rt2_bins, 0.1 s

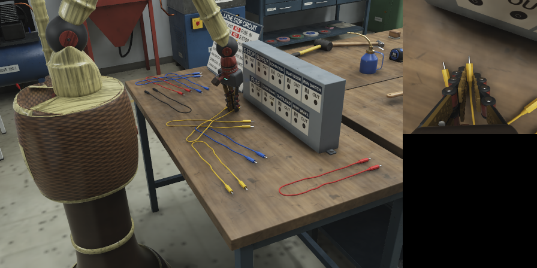R 631 32 22, 15 14 -98, 36 -93 -8, 11. Base. Camera -33 -1325 716, 31 82 -47, 92 -38 -7

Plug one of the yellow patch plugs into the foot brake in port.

0 128 128 128 128 128 128 255 128 128 128
